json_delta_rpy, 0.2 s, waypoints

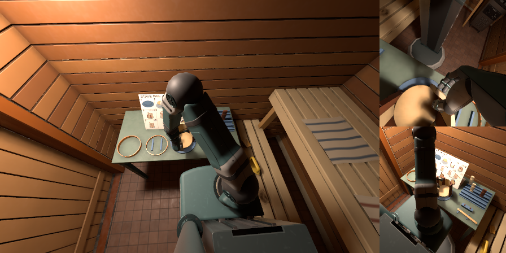R 383 212 939, 54 -17 -82, -81 15 -57, 29, tips 15 25 124, 24 69 125, 6 69 125. Base. Head -4 58. Camera 9 169 1744, 53 -4 -85, -7 -100 0

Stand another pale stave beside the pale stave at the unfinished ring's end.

{"arm": {"position": {"x": 0.1, "y": -0.5, "z": 55.2}, "rotation": {"roll": -0.1, "pitch": -0.1, "yaw": 0.0}, "thumb": {"thumb_x": 0.2, "thumb_y": -0.7, "thumb_z": 0.0}, "index": {"index_x": 0.0, "index_y": 0.6, "index_z": 0.0}, "middle": {"middle_x": 0.0, "middle_y": 0.1, "middle_z": 0.0}}, "base": {"forward": -0.1, "left": 0.0, "turn_left": -0.1}}
